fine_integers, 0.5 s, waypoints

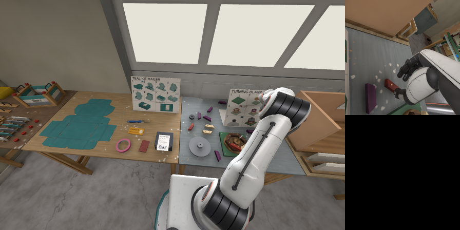R 500 -434 70, -13 18 -97, -67 -74 -4, 33, tips 21 39 176, 34 93 178, 9 94 178, -14 57 94, -30 55 84. Base. Camera 19 161 799, 65 6 -76, 9 -100 0
49974,-43437,7025,-28089,10724,2886,3269,2119,3944,17624,3353,9328,17811,863,9358,17773,-1436,5694,9358,-3024,5518,8443,0,0,0

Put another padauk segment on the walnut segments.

50515,-43086,2223,-28294,10684,2727,3292,2150,3992,17627,3352,9330,17809,862,9359,17769,-1445,5697,9339,-2982,5507,8449,2,-1,1
